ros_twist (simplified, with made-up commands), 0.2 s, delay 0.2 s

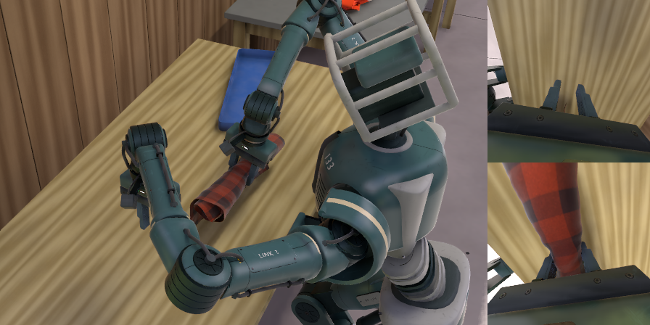R 349 -24 94, 22 -2 -98, 97 -12 22, 40. L 408 277 164, 0 1 -100, 99 -14 0, 30. Base. Camera -130 1099 1093, 30 -72 -62, -92 -40 2

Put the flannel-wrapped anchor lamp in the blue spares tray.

right_twist: {linear: {x: 0.036, y: -0.233, z: 0.021}, angular: {x: 0.01, y: -0.06, z: 0.23}}
right_gripper: {position: 0.030}
left_twist: {linear: {x: 0.000, y: 0.000, z: 0.000}, angular: {x: 0.00, y: 0.00, z: 0.00}}
left_gripper: {position: 0.030}
cmd_vel: {linear: {x: 0.000, y: 0.000}, angular: {z: 0.00}}
